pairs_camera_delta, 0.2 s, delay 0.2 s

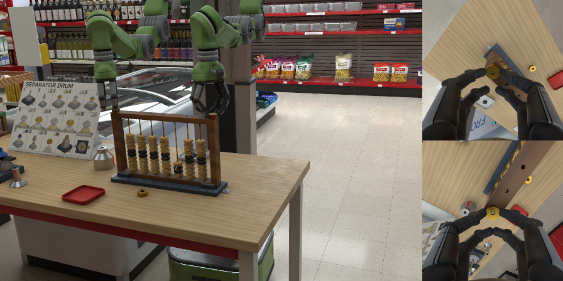R -324 -107 1443, 5 95 31, 18 29 -94, 20, tips 19 -17 146, 18 19 146, -18 6 142, -18 -6 142. L -2 -86 1326, 4 95 31, -93 15 -34, 22, tips 18 19 146, 18 -19 146, -18 -13 145, -18 13 145. Base. Camera 1372, -5 -95 -31

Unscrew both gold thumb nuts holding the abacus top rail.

R: position x=+11 y=+2 z=-12 rotation rx=-2.6 ry=-53.4 rz=-17.2 grip=-15 thumb thumb_x=-1 thumb_y=+12 thumb_z=-4 index index_x=+0 index_y=-20 index_z=-8 middle middle_x=+0 middle_y=-6 middle_z=-2 ring ring_x=+0 ring_y=+6 ring_z=-2 | L: position x=-10 y=+4 z=-11 rotation rx=-2.6 ry=-53.3 rz=-17.4 grip=-16 thumb thumb_x=+0 thumb_y=-12 thumb_z=-4 index index_x=+0 index_y=+19 index_z=-7 middle middle_x=+0 middle_y=+13 middle_z=-5 ring ring_x=+0 ring_y=-13 ring_z=-5 | base forward=+0 left=+0 turn_left=+0.0
